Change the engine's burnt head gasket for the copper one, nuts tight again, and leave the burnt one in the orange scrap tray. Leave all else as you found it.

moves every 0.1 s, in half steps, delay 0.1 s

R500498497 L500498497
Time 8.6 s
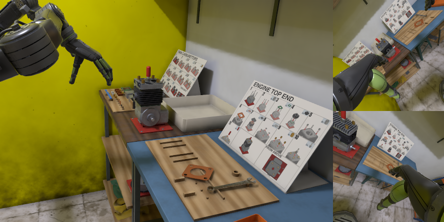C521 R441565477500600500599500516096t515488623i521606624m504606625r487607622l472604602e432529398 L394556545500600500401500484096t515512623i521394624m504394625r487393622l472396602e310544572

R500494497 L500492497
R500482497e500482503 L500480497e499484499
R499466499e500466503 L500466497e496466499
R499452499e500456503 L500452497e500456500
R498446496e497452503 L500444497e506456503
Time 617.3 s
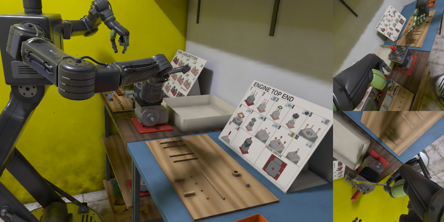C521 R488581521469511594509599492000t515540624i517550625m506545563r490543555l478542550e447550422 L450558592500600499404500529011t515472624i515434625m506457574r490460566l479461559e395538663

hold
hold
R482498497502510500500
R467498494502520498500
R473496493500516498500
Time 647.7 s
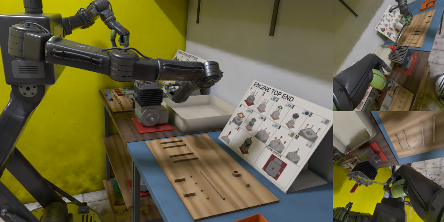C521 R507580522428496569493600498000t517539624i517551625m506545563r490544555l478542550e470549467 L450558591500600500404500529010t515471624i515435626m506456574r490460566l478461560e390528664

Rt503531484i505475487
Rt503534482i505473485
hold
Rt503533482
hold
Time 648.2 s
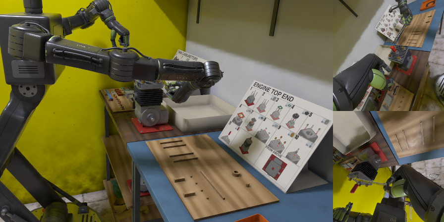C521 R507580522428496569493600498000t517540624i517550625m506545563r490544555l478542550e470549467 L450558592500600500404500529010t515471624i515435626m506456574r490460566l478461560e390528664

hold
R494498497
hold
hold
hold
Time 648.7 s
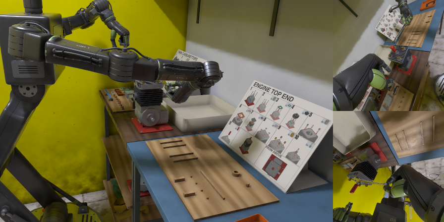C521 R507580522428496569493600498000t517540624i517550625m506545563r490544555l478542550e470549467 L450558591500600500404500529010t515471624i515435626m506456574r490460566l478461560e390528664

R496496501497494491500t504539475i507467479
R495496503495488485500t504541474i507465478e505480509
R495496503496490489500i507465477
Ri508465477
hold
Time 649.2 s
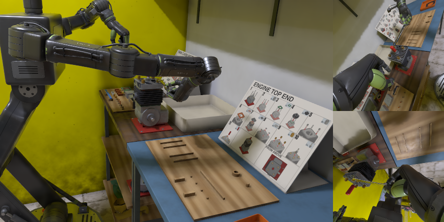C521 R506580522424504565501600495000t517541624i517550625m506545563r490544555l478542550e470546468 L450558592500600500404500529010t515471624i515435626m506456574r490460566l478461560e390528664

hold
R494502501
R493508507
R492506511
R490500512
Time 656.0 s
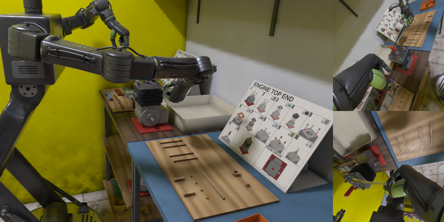C521 R504581523427508568507600496000t517540624i517550624m506545563r490544555l478542550e467547456 L450558592500600500404500529010t515471624i515435626m506456574r490460566l478461560e390528664

hold
R500498500
R500500502
R497500504
R495500505
R495498505
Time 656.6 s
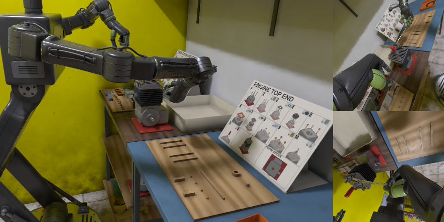C521 R504582524427508568507600496000t517540624i517550624m506545563r490544555l478542550e468547457 L450558592500600500404500529010t515471624i515435626m506456574r490460566l478461560e390528664

R495496503
R497496504
R497498506
hold
hold
R495496505
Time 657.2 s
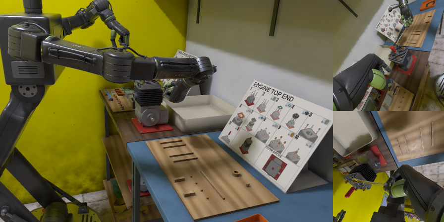C521 R504582524428508568506600496000t517540624i517550624m506545563r490544555l478542550e468547457 L450558591500600500404500529010t515471624i515435626m506456574r490460566l478461560e390528664

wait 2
R489498502500504500500
R484498499500510500500
R480498497502514500500
R482496497502512500500
R490496498500508500500
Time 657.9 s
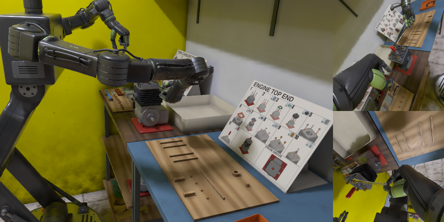C521 R501582524433507574506600496000t517540624i517550624m506545563r490544555l478542550e465548449 L450558592500600500404500529010t515471624i515435626m506456574r490460566l478461560e390528664

hold
R500498500
hold
hold
hold
hold
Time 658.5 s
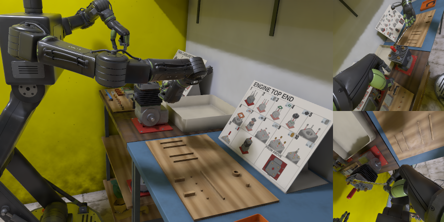C521 R501582524434508575506600495000t517540624i517550624m506545563r490544555l478542550e464548448 L450558592500600500404500529010t515471624i515435626m506456574r490460566l478461560e390528664

R508498501502494500500
R520498503502486500500
R524498504500484500500
R519496505500486500500
R511496506500490498500
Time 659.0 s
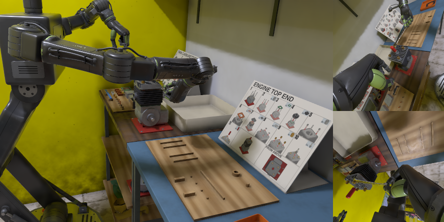C521 R506582524427507568506600496000t517540624i517550624m506545563r490544555l478542550e469547461 L450558592500600500404500529010t515471624i515435626m506456574r490460566l478461560e390528664

R503496505500494500500
R498498502
R494498501
hold
hold
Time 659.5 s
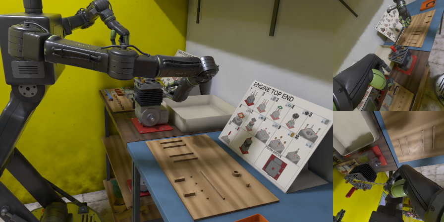C521 R506582525425507565506600496000t517540624i517550624m506545563r490544555l478542550e469547465 L450558592500600500404500529010t515471624i515435626m506456574r490460566l478461560e390528664

R498498500
hold
hold
R494498501
R489498504
R489496504
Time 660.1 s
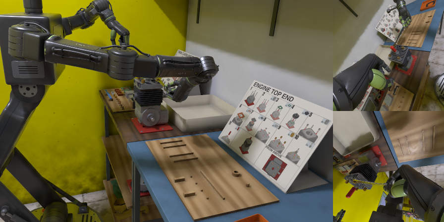C521 R505582526425507565506600496000t517540624i517550624m506545563r490544555l478542550e469547464 L450558592500600500404500529010t515471624i515435626m506456574r490460566l478461560e390528664

R491496505
R493498503
R495498503
hold
hold
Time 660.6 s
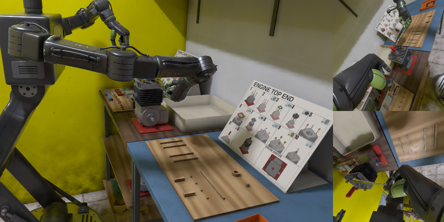C521 R504582527425507566506600496000t517540624i517550624m506545563r490544555l478542550e469547463 L450558591500600500404500529010t515471624i515435626m506456574r490460566l478461560e390528664

hold
hold
R490496498500504498500
R484496497500508498500
R473498493500516500500
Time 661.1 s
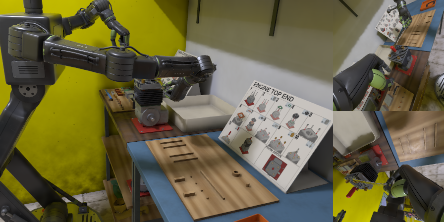C521 R503582527427508568507600495000t517540624i517550624m506545563r490544555l478542550e468548459 L450558592500600500404500529010t515471624i515435626m506456574r490460566l478461560e390528664

R461498493500524500500t505539476i509463474
R456496494500526500500
R456496496502526500500e468498429
R466496498502522500500
R474496499500514502500
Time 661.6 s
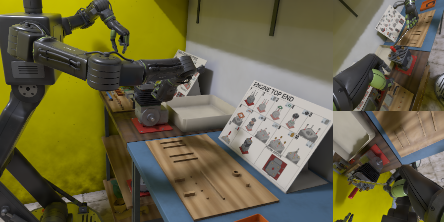C521 R494581526445508583505600495000t517540624i517550624m506545563r490544555l478542550e459548438 L450558591500600500404500529010t515471624i515435626m506456574r490460566l478461560e390528664

R486498500500506502500
R494498501
hold
hold
R479498502500512500500
R465498502500522500500
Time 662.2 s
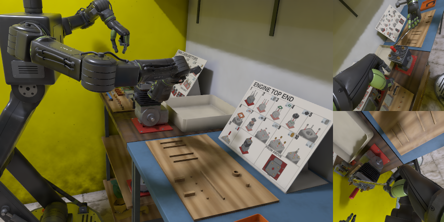C521 R492581526448508585505600494000t517540624i517550624m506545563r490544555l478542550e457548434 L450558591500600500404500529010t515471624i515435626m506456574r490460566l478461560e390528664

R471496503502516500500
hold
hold
R498498500
R494498501
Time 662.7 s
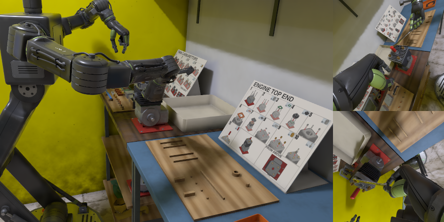C521 R488581527456507590504600494000t517540624i517550624m506545563r490544555l478542550e454548430 L450558591500600500404500529010t515471624i515435626m506456574r490460566l478461560e390528664

R481498503500510500500
R466498506500520500500
R473496505500516500500
R487496502
hold
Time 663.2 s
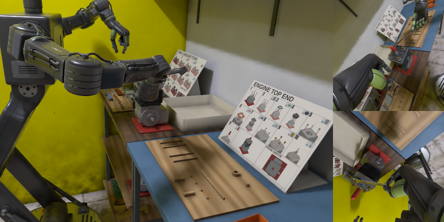C521 R484581528466508594503600493000t517540624i517550624m506545563r490544555l478542550e450548425 L450558591500600500404500529010t515471624i515435626m506456574r490460566l478461560e390528664

hold
R481498505502510500500
R466498510502520500500
R472498509500516500500
R487496504500506500500
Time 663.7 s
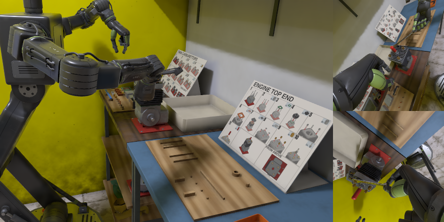C521 R481582529475507596502600493000t517540624i517550624m506545563r490544555l478542550e447547422 L450558591500600500404500529010t515471624i515435626m506456574r490460566l478461560e390528664

hold
R498498500
R496498501502502500500
R481498507500512500500
R469498513500520500500
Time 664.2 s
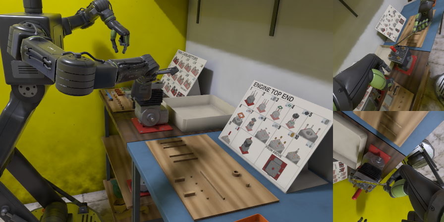C521 R480582529478507597502600493000t517540624i517550624m506545563r490544555l478542550e446547421 L450558591500600500404500529010t515471624i515435626m506456574r490460566l478461560e390528664

R474496512502514500500
hold
R496498501
hold
R496498501500500500500
